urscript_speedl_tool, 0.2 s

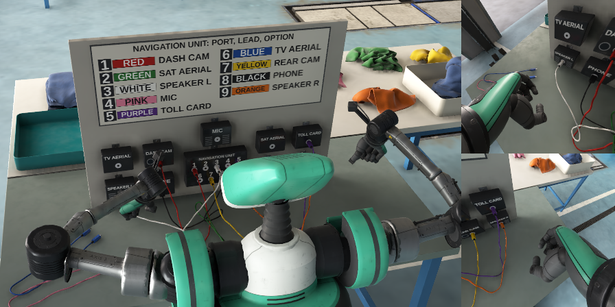R 406 1016 1436, -42 91 1, 56 25 79, 9, tips 18 30 106, 17 65 108, 7 43 74, -10 40 66, -22 39 59. L -225 1113 1298, 25 91 32, 95 -16 -27, 12, tips 17 -27 106, 18 -66 108, 6 -43 74, -10 -40 66, -22 -39 59. Base. Camera 1272, 2 57 82, 100 -3 0

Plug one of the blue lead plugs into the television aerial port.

speedl(in_tool([0.000, 0.000, 0.000, 0.00, 0.00, 0.00]), a=5) # right
rq_move(229) # right
set_thumb([0.000, 0.000, 0.000]) # right
set_index([0.000, 0.000, 0.000]) # right
set_middle([0.000, 0.000, 0.000]) # right
set_ring([0.000, 0.000, 0.000]) # right
set_little([0.000, 0.000, 0.000]) # right
speedl(in_tool([-0.119, -0.229, -0.081, 0.00, -0.06, 0.24]), a=5) # left
rq_move(222) # left
set_thumb([0.000, 0.000, 0.000]) # left
set_index([0.000, 0.000, 0.000]) # left
set_middle([0.000, 0.000, 0.000]) # left
set_ring([0.000, 0.000, 0.000]) # left
set_little([0.000, 0.000, 0.000]) # left
set_base([0.000, 0.000, 0.00])
